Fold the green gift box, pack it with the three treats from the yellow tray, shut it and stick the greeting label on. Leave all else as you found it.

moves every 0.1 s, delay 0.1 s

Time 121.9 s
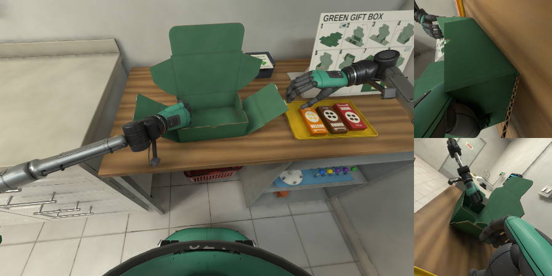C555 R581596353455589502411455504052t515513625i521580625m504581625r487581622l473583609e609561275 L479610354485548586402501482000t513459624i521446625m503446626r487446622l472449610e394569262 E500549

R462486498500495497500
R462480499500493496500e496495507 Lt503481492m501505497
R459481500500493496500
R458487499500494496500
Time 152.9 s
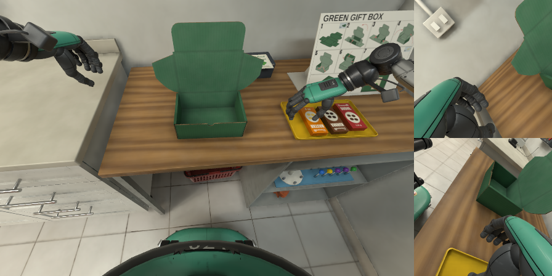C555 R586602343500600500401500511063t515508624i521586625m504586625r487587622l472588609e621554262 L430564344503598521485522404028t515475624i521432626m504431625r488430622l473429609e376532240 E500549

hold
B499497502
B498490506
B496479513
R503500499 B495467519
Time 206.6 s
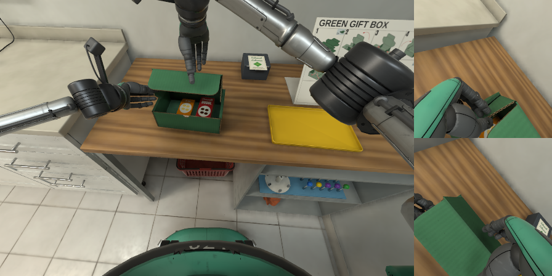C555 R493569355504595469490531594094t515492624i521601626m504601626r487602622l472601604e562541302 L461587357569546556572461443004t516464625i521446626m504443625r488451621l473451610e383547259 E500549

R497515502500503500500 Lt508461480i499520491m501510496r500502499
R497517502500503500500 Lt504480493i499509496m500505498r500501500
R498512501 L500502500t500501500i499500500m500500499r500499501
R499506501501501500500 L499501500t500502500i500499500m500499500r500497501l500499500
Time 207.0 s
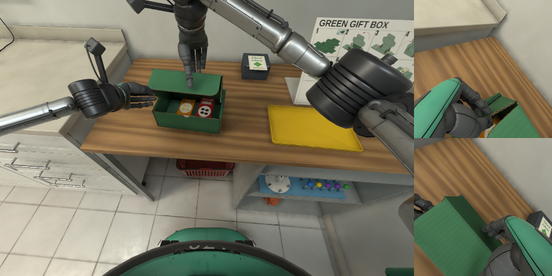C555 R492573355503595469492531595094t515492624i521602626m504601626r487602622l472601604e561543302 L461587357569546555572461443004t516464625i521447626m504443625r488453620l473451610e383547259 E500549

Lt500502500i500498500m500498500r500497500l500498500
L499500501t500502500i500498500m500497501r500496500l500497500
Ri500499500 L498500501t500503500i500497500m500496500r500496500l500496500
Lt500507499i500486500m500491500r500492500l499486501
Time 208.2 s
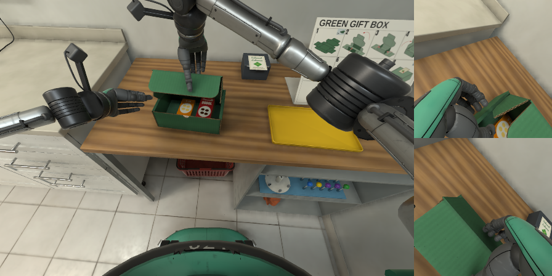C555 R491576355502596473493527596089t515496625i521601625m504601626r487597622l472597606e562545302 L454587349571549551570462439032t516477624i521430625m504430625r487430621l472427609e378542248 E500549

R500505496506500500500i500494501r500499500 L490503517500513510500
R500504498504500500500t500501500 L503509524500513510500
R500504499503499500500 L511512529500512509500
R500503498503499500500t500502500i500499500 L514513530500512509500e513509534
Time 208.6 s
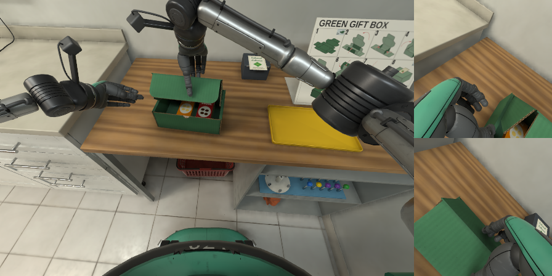C555 R491577354501598482493519598085t515498626i521597627m504600626r487596622l472597606e566547301 L448589354572559537561472426032t516477624i521430625m504430625r487430621l472428609e378541249 E500549

R501503498503500501500t499503501i500501499 L515513529500512509500
R501503498504500501500 L513512525500510508500
R500503498505499500500 L510512518500507506500
R500504498506499500500 L507512511500503504500
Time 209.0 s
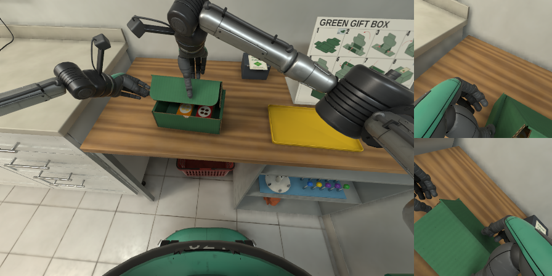C555 R491578354500599487493513599084t515498626i521595627m504600626r487596622l472597606e568548300 L454594365569568524550478416032t516477624i521430625m504430625r487430621l472428609e384544262 E500549

R501505498506499500500 L505511505
R501506498509499501500 L503509501
R501507498511499501500e513504496 L502507500
R501508499514497501500 L502504500
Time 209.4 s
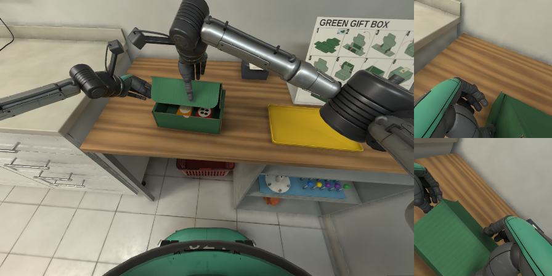C555 R491580353500600497491503600082t515499626i521593628m504600626r487596622l472597606e571550300 L456599368568570522548480415031t515477624i521430625m504430625r487430621l472428609e387547266 E500549

R501509500516496502500 Lt499499500
R502509500516496502500t501501500
R502508501514496502500
R502507501513496502500 Lt498500501
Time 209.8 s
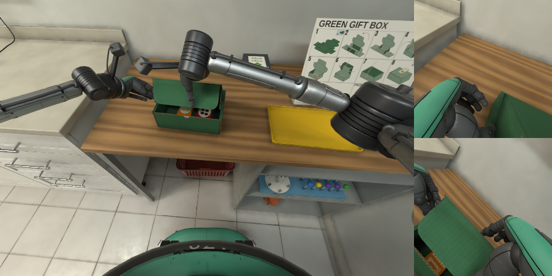C555 R491583354497598519487481597082t515499626i521593628m504600626r487596622l472597606e577554298 L457600368568570522548480415031t516476624i521430625m504430625r487430621l472428609e387547267 E500549

R501506502512495502500
R501505502509496502500
Lt497500500
hold
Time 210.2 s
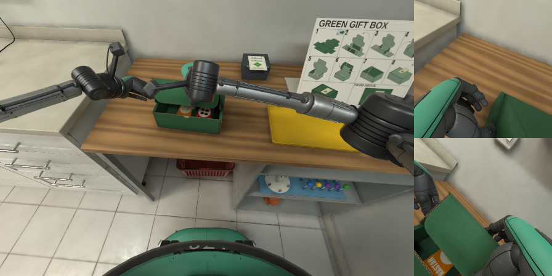C555 R491585355493594534482465592082t516499626i521593628m504600626r487596622l472597606e582557295 L457600368568570522548480415031t516476625i521430625m504430625r487430621l472428609e387547267 E500549

hold
R501505504493503499500 L501504501
R501509506486507498500
R501512507483508497500e481494508 L501505500
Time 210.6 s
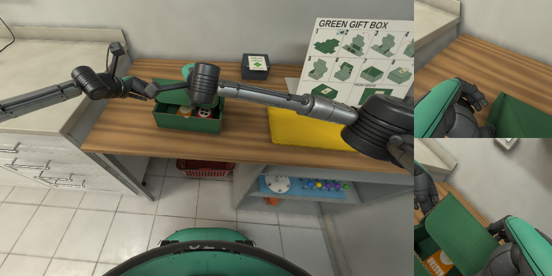C555 R492586355494595532483468593082t516499626i521594628m504600626r487596622l472597606e582557295 L457600369568570522548480415031t516476625i521430625m504430625r487430621l472428609e387547267 E500549

R500512506484507497500i500501499
R500512500490504498500i500499500
R500512495t499502500i500498500 Lt496500499
R500511493
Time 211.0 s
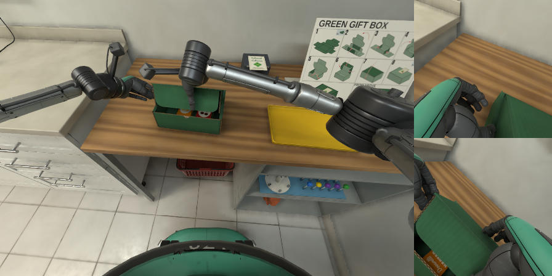C555 R492589356499599513492487599086t516498626i521597627m504600626r487596622l472597606e575555298 L457600369568570522548480415031t516477625i521430625m504430625r487430621l472428609e387547267 E500549

R500509495497500499500
R500507497
Rt500502501i500497500 Lt495499500
hold
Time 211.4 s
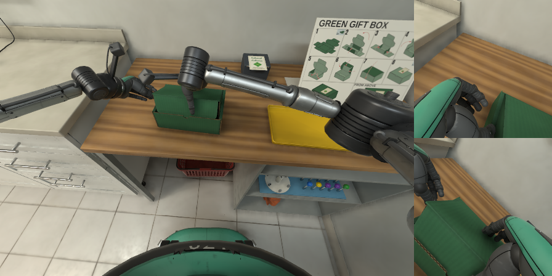C555 R491592354499599511492489599085t515498625i521598626m504600626r487596622l472597606e575556297 L457600368568570522548480415032t516477624i521430625m504430625r487430621l472428609e387547267 E500549

Rt500502501i500498500
R501503498
R500503492501498500500t500502500 Lt495499500
R499502486503495501500t500503500i500497500m500499500 L500504500
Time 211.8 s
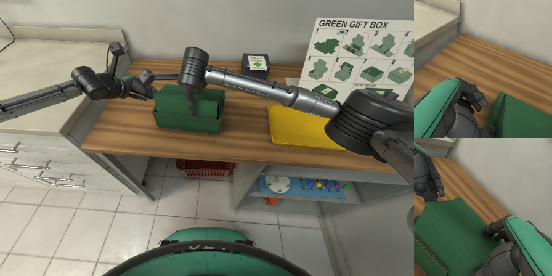C555 R491592354499599511492489599085t515499626i521598626m504600626r487596622l472597606e575556297 L457600368568570522548480415032t516477624i521430625m504430625r487430621l472428609e387547267 E500549

R498502485502495500500t500501500i500497500 L497500500
R498503488499497500500 L492494500t495498500
R498505492496499500500 L487488500500501501500
Rt500502500i501498500 L490489500t500499500
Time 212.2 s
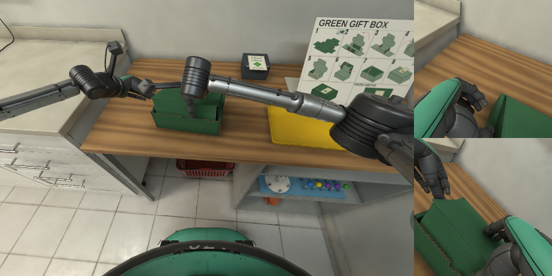C555 R491592349498599515487485598082t515501626i520598627m504599626r487596622l472597606e577558296 L455599368568570522548480415031t512476624i521430625m504430625r487430621l472428609e386546266 E500549

R499503498498500499500t500503500i501498500m500499500 Lt503501500
Rt500504501i501497500 Lt504501500
Rt500504501i501496500m500498500l500499500
R500500500500500500500t500505500i500496500
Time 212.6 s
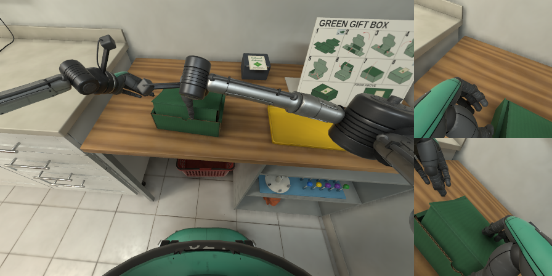C555 R491592348499599512487488598078t515504627i520596627m504598626r487596622l472597606e577558296 L453596368568571521548480414031t514476624i521430625m504430625r487430621l472428609e385545265 E500549

Rt500505500i500496500
Rt500505500i500497500m500499500
Rt500507500i500497499m500498500r500499500
Rt500508500
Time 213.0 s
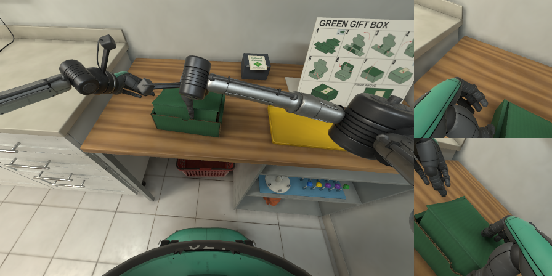C555 R491592348499599513488487598072t516507627i520592628m504597626r487596622l472596606e577558296 L453596368568570521548480414031t515476624i521430625m504430625r487430621l472428609e386545265 E500549

R500501499t500509500i500495499m500498500l500500501 L499499500
R499502498498500500500t500511499i500493500m500497500r500498500l500498501 L496496500
R499504498496500500500t500512499i500492500m500496500r500497500 L494493501501502500500t500496500i500503500m500504500r500504500l500504500
R499506498t500513499i500490501m500496500r500497500l500497501 L494491501502506502500t500495500i500504500m500505500r500505500l500505500
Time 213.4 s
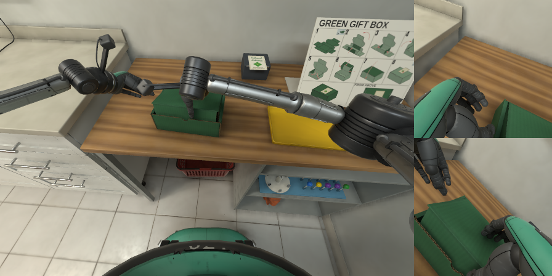C555 R491593348499599512488488599068t516510627i520593626m504594626r487595622l472595607e577558296 L452596368568570521548480414031t515476624i521430625m504430625r487430621l472428609e385545265 E500549

R499509497497500499500t500514498i501488500m500494500r500497500l500498501 L494492501502510504500i500504500m500505500r500505500l500505500
R499510497497500499500t500515498i501487500l500498501 L495493501503513506500t500499500m500501500l500503500
R499510497t500516498i501486500m500492500r500498500l500498501 L496494501504515506500t501492498i500504499m500502499
R500510497497500500500t500519497i500484500m500490500r500497500l500497501 L497494501504516506500t500498500i500502500m500501500
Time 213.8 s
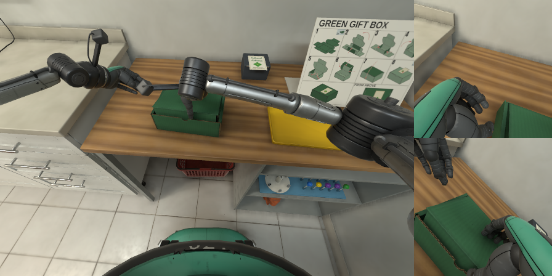C555 R490594347499600510488490599065t517513626i520592626m504595625r487591622l472593608e576559296 L450592368566573515537485408022t515472624i521434625m504435625r487435621l472433609e385543264 E500549

R500511498t500520496i500483499m500489499r500496500l500496501 L497495501504516507500t500495499i500502500m500502500
R500511499497501499500t499516496i500486499r500495500l500495501 L497495502504516507500t499504501i500498501m500500501
R500510499t499511497m501492499r500492500l500493500 L498495502504514506500t500502500i500500501
Rt499504499i501491500m500492500r500492500l500492500 L499497501502508503500t500502501
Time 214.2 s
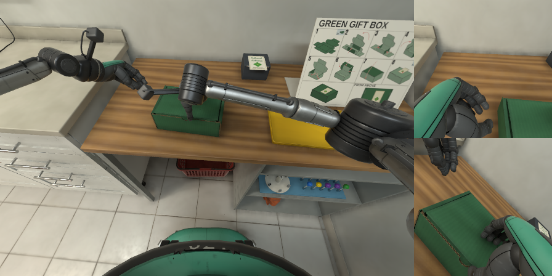C555 R490597346499600509489491599047t517521624i520582625m504586625r488587622l472588609e576560296 L448590368561579504515493401016t515468624i521436625m504437625r487436621l472434609e385543265 E500549

Rt499501500i501493500m500495501r500491500l500492500 Li500501500
R501506500t499499500i501494500
Rt499497500i501496500 L500500501500500500500
Rt499488501i500509500m500509500r500507500l500503500
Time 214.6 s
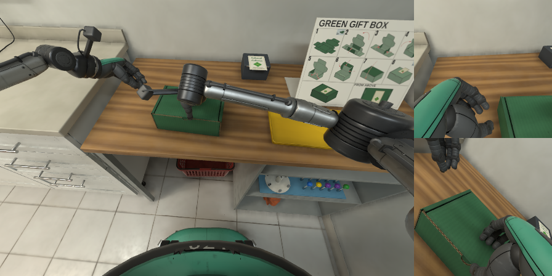C555 R490597346499600508490492599043t516521624i521579625m504579625r488576622l472578609e576560296 L448589368560580501508495400019t515470624i521436626m504436626r487436621l472434609e385543265 E500549

R501503500t499485501i500510500m500511500r500515500l500515499 L500500501501502501500
R501495500i500510500r500514500 L499497500502509504500
R501484500t500498500i500499500m500499501r500501500l501503499 L498495500504515506500
R500478499t500496500i500502500m500501500r500502500l501501500 L497493501505517507500
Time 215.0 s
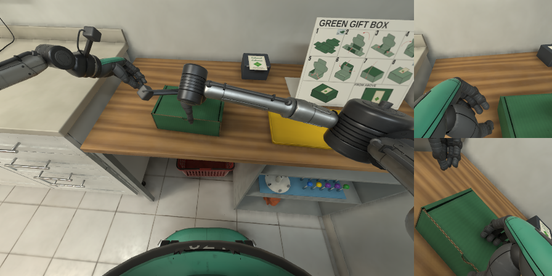C555 R490597345499600507489493599065t515508625i521588625m504589625r487588622l472591609e576560295 L448589368558582499503497400019t515470625i521436626m504436626r487436621l472434609e385543266 E500549

R499484498t500496500i500503500m500502500r500502500l500503499 L498496500503513506500
R500492499 L499497499
hold
hold
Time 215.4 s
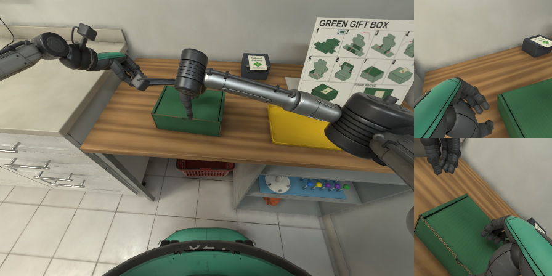C555 R490591345499600507489493599071t515504625i521590625m504590625r487590622l473591608e576558296 L447587368551586493485501401019t515470625i521436626m504436626r487436621l472434609e387543268 E500549

R500498500 L500499500501502501500
R500496501t500502500i500497500m500497500r500498500l500497501 L500498500501504501500
R502492501501501500500t500507500i500492500m500492500r500492500l500492501 L499497500502509503500
R504490500502501500500t500511500i500488500m500488500r500489500l500489501 L498495500504514506500
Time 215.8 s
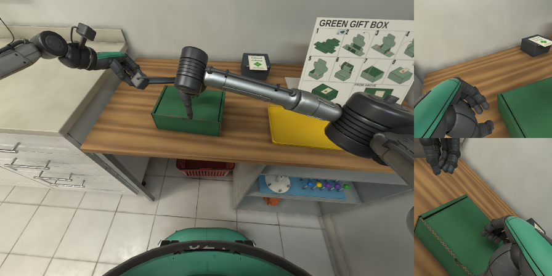C555 R490590345499600507489493599071t515504625i521590625m504590625r487590622l472592608e575557296 L447587368550587493482502402019t515470625i521436626m504436626r487436621l472434609e387543268 E500549

R507491501503501500500t500511500i500488500m500488500r500489500l500488500 L497493499505517507500
R509494502504500500500t500510500i500495500m500495500r500495500l500496500 L498493499505518508500
R510496503505501501500t500502500i500495500m500495500r500495500l500496500 L498493499504518508500
R510497502505501501500t500503500 L498494499504518507500
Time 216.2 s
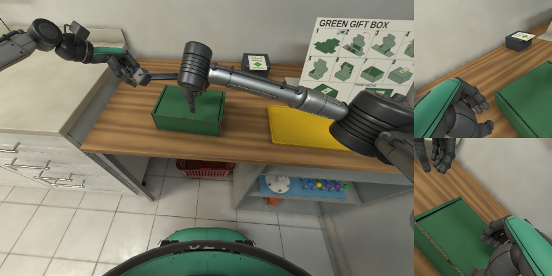C555 R493586346499599511491489599046t515516625i521577625m504577625r487578622l472578609e578556296 L445585367539591488460505409019t515470625i521436626m504436626r487436621l472434609e389543271 E500549

R511497502505501500500m500499500 L497494499505518507500
R510497502505501500500t500510498i500495499m500497499 L498494499505518507500
R510497502505501500500t500502500i500499500m500499500 L498493499504518508500
R510497502505501500500i500501500m500500501 L498493499504518508500
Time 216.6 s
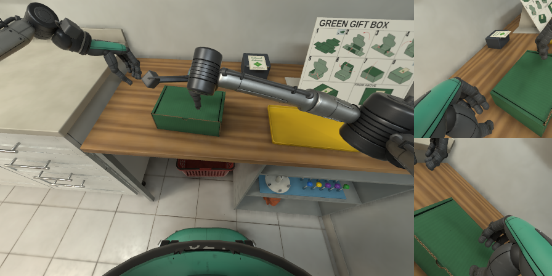C555 R497585347499598519492481598038t515520624i521573625m504574625r487575622l472577609e582557295 L444582367526596486437505423019t515470625i521436626m504436626r487436621l472434609e392543275 E500549

R510497503505501500500m500501500 L497494499505517507500
R510497502505500501500 L497495498505517507500e506493508
R510497502505501501500t500499500 L498494498504517508500
R511497503505501500500 L498494498504517508500
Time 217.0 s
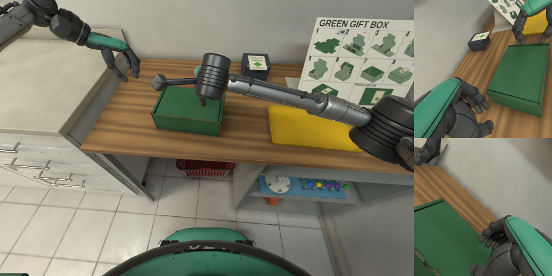C555 R501584348498597526493474596038t515520625i521574625m504574625r487575622l472577609e587557293 L442580366512599488418502442019t515470625i521436626m504436626r487436621l472434609e396541279 E500549

R515497507506501500500 L498495499504515506500
R519497512507502500500e515496494 L498496499503513505500
R524498518508503500500e517495492 L499496499502509504500
R530498524509504500500e519497490 L500498499501506503500
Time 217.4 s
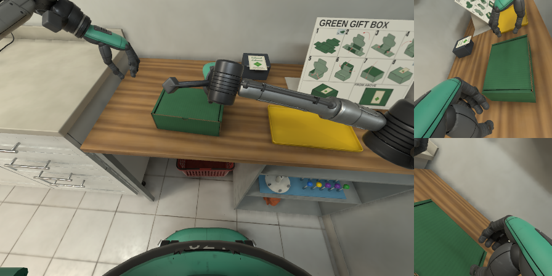C555 R508582352499594534495466594039t515520625i521574625m504574625r487575622l472577609e592556291 L441578366500600492408497462019t515470625i521436626m504436626r487436621l472434609e399539283 E500549

R536499530510504499500e520498488
R539500534510505499500e519499488 L500500499500501500500
R540499535511505500500e517499488
R541499535511505500500e515500489
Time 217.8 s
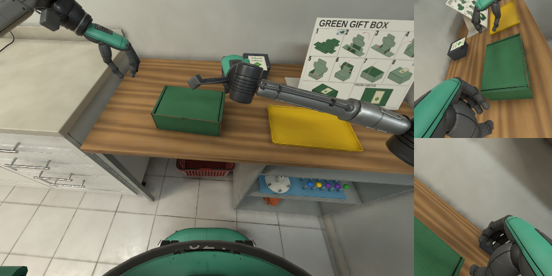C555 R522582365502588547501453588039t515520625i521574625m504574625r487575622l472577609e600555286 L440577366497600493406495467019t515470625i521436626m504436626r487436621l472434609e399538283 E500549

R541499535511505499500e513500490
R541499535512505499500e509501492
R540500535512505500500e507502493
R541500536512505500500e504503495
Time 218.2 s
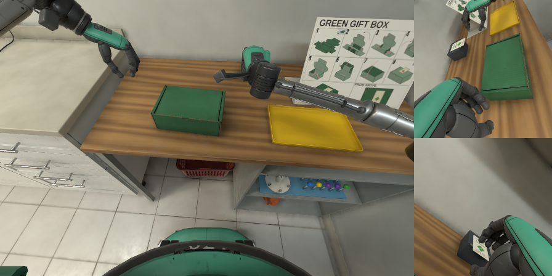C555 R540581380507579560506439579039t515520625i521574625m504574625r487575622l472577609e605555282 L440577366497600493406495467019t515470625i521436626m504436626r487436621l472434609e399538283 E500549

R540499536511504500500e501503498
R538499533510504499500e498504500
R524500520507503499500e497503501
R508499507
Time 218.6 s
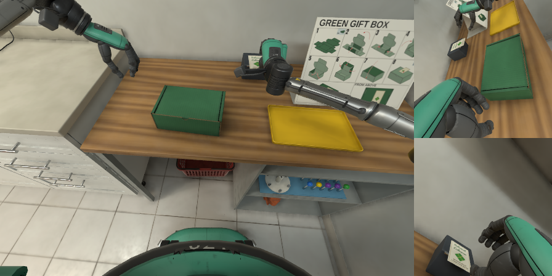C555 R557580395511569571510428568039t515520625i521574625m504574625r487575622l472577609e606556281 L440577366497600493406495467019t515470625i521436626m504436626r487436621l472434609e399538283 E500549

hold
hold
L500500500
hold
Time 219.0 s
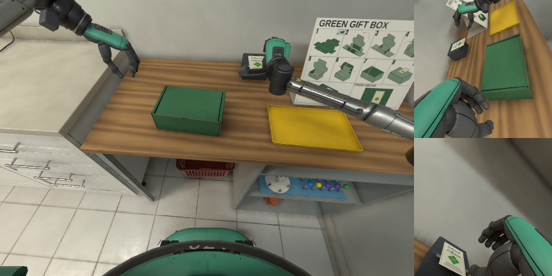C555 R559580398513567573511426566039t515520625i521574625m504574625r487575622l472577609e605557281 L440577366497600493406495467019t515470625i521436626m504436626r487436621l472434609e399539283 E500549

hold
R499499500
hold
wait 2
R500514506506500499500t500503499i500499500r500497500l500498500
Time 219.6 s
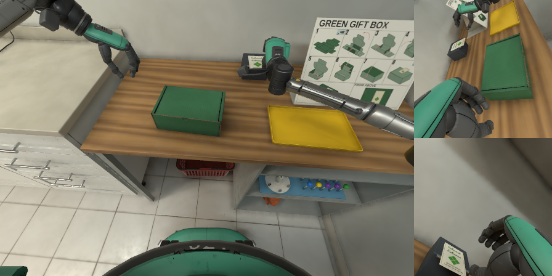C555 R559580398513567573511426566039t515520625i521574625m504574625r487575622l472577609e605557281 L440578366497600493406495467019t515470625i521436626m504436626r487436621l472434609e399539283 E500549

R500529512511500499500t500507499i500497500m500499500
R500538514513500498500t500501500i500499500m500501500
R500536514514500498500t500504500i500498500m500499500r500496500l500495500
R500531513512500498500t500500501i500498500m500498500l500498500e472517509
